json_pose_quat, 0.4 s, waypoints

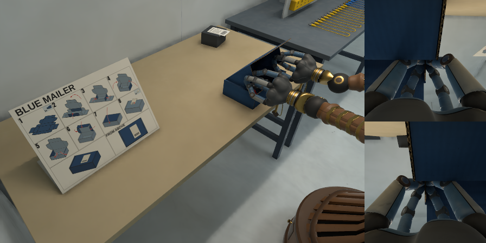R 682 -87 127, 100 2 -2, 0 69 72, 2, tips 0 -11 178, 11 0 177, 1 11 178, -10 -1 178. L 671 138 126, 100 8 -2, -7 69 -72, 3, tips 0 11 178, 11 -1 178, 0 -11 177, -10 1 177. Base. Camera 177 976 748, 54 -50 -68, -68 -73 -1
{"right": {"position": [0.682, -0.087, 0.127], "rotation": [0.641, 0.273, 0.659, 0.284], "gripper": 0.002, "thumb": [0.000, -0.011, 0.178], "index": [0.011, 0.000, 0.177], "middle": [0.001, 0.011, 0.178], "ring": [-0.010, -0.001, 0.178]}, "left": {"position": [0.671, 0.138, 0.126], "rotation": [0.655, -0.307, 0.643, -0.251], "gripper": 0.003, "thumb": [0.000, 0.011, 0.178], "index": [0.011, -0.001, 0.178], "middle": [0.000, -0.011, 0.177], "ring": [-0.010, 0.001, 0.177]}, "base": [0.000, 0.000, 0.000]}

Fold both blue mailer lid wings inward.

{"right": {"position": [0.683, -0.086, 0.125], "rotation": [0.638, 0.273, 0.662, 0.283], "gripper": 0.000, "thumb": [0.000, 0.013, 0.161], "index": [-0.021, -0.005, 0.153], "middle": [-0.001, -0.023, 0.153], "ring": [0.023, 0.002, 0.152]}, "left": {"rotation": [0.653, -0.308, 0.645, -0.250], "gripper": 0.004, "thumb": [0.000, 0.012, 0.178], "index": [0.012, -0.001, 0.178], "middle": [0.000, -0.012, 0.177], "ring": [-0.011, 0.001, 0.177]}}
